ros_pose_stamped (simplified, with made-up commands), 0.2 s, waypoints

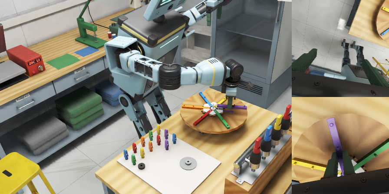R 548 -76 117, 0 0 -100, 40 -92 0, 13. L 276 256 400, 0 0 -100, 0 -100 0, 110. Base. Camera 1028 -1241 1023, -55 62 -56, 78 61 -8
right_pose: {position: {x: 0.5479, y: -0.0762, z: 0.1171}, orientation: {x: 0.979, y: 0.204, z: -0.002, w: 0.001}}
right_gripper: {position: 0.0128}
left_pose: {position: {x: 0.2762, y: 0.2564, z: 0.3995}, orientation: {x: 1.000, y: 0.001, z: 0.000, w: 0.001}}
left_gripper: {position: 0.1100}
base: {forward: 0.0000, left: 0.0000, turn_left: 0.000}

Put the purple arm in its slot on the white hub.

right_pose: {position: {x: 0.5468, y: -0.0773, z: 0.1062}, orientation: {x: 0.978, y: 0.207, z: -0.002, w: 0.001}}
right_gripper: {position: 0.0000}
left_pose: {position: {x: 0.2765, y: 0.2566, z: 0.3995}, orientation: {x: 1.000, y: 0.001, z: 0.000, w: 0.001}}
base: {forward: -0.0001, left: 0.0000, turn_left: 0.000}
